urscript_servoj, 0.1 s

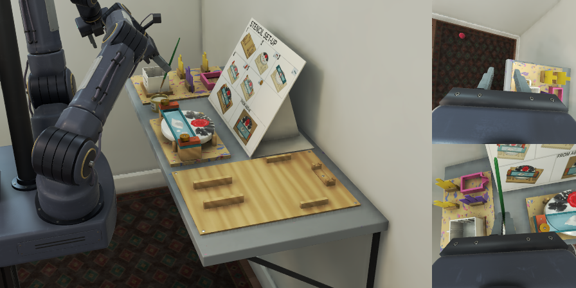R joints -56 78 38 45 98 -81 -86, 412 356 139, 63 5 -78, -4 -100 -9, 5. L joints 79 -10 19 112 -17 27 -136, 248 600 164, 23 49 -84, 96 0 27, 45. Torso joints 447. Base. Camera 42 -1453 838, 25 85 -47, 96 -29 -1
servoj([-0.9806, 1.3684, 0.6612, 0.7886, 1.7088, -1.4150, -1.5058]) # right
rq_move(244) # right
servoj([1.3760, -0.1752, 0.3250, 1.9607, -0.2918, 0.4787, -2.3738]) # left
rq_move(151) # left
set_torso([0.447])
set_base([0.000, 0.000, 0.0000])

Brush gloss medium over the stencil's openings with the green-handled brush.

servoj([-0.9732, 1.3780, 0.6563, 0.8084, 1.7014, -1.3994, -1.4845]) # right
rq_move(254) # right
set_base([0.000, 0.000, 0.0002])
